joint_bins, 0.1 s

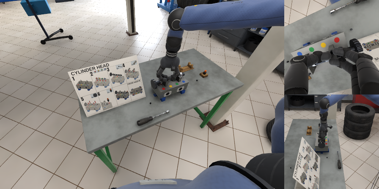R joints 106 49 -112 112 -77 6 73, 704 -307 975, 0 0 -100, 20 98 0, 0, tips 0 -13 159, 15 12 161, -15 3 157. Torso joints 727. Base. Head -12 49. Camera 132 -23 1539, 64 -13 -76, -21 -98 0

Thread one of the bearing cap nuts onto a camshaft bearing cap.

126 129 130 128 127 127 164 0 128 128 128 128 128 128 128 128 128 128 128 128 128 128 128
